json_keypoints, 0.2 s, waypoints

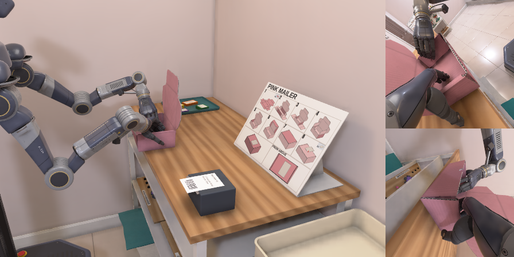R 592 -98 893, 69 -2 -72, 8 99 6, 45, tips 15 21 125, 21 86 125, 3 75 126, -12 70 122, -28 77 109. L 589 118 867, 11 1 -99, 5 100 2, 96, tips 15 12 123, 21 -106 124, 4 -107 125, -12 -107 121, -28 -104 102. Base. Camera 300 -1234 1419, 33 86 -38, 93 -36 0
{"right": {"points": [509.4, -95.8, 979.4, 589.8, -130.0, 891.1, 595.2, -65.5, 894.8], "thumb": [15.4, 20.9, 124.7], "index": [21.4, 86.4, 125.3], "middle": [3.3, 75.1, 125.5], "ring": [-12.2, 70.2, 122.0], "little": [-27.7, 77.2, 109.2]}, "left": {"points": [576.4, 115.9, 986.6, 591.9, 175.5, 868.4, 586.6, 59.7, 866.2], "thumb": [15.1, 12.3, 122.9], "index": [21.4, -106.4, 124.0], "middle": [4.0, -106.9, 125.3], "ring": [-12.2, -106.8, 121.3], "little": [-28.2, -104.2, 102.3]}, "base": [0.0, 0.0, 0.000]}

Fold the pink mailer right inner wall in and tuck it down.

{"right": {"points": [510.2, -98.8, 969.7, 593.8, -109.6, 883.8, 595.6, -89.7, 885.4], "thumb": [19.2, 60.9, 109.3], "index": [20.4, 61.1, 122.3], "middle": [4.7, 61.4, 121.1], "ring": [-12.2, 72.8, 121.1], "little": [-27.7, 76.2, 109.2]}, "left": {"points": [574.8, 111.8, 974.3, 590.6, 176.5, 858.9, 584.3, 61.0, 851.5], "thumb": [15.1, 11.9, 123.0], "index": [20.7, -106.3, 123.6], "middle": [5.9, -104.8, 127.2], "ring": [-12.1, -107.0, 121.3], "little": [-28.0, -104.0, 102.6]}, "base": [0.0, 0.8, 0.000]}
